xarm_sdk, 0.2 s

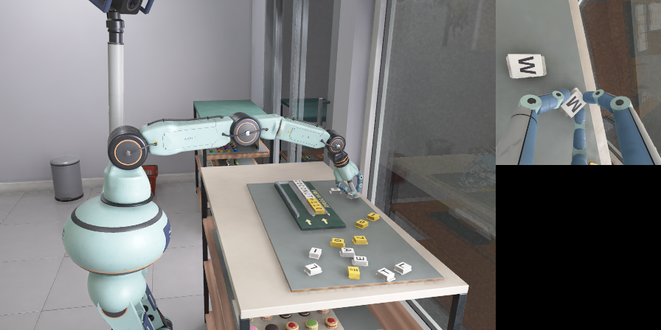R 825 115 38, 48 15 -87, 68 -69 25, 25, tips 0 -23 147, 14 8 145, -18 13 147. Base. Camera 107 -1355 658, 19 93 -31, 98 -19 1
arm.set_servo_cartesian([824.8, 115.4, 38.0, 163.7, -25.5, 51.6])
arm.set_gripper_position(148)
arm.move_thumb(0.0, -23.0, 146.9)
arm.move_index(13.8, 8.5, 144.8)
arm.move_middle(-17.6, 13.1, 146.9)
base.move(0.0, 0.0, 0.0)

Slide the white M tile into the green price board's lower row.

arm.set_servo_cartesian([821.8, 113.1, 56.4, 163.5, -24.3, 53.4])
arm.set_gripper_position(59)
arm.move_thumb(0.0, -17.7, 144.9)
arm.move_index(13.4, 8.4, 144.7)
arm.move_middle(-13.2, 6.2, 144.1)
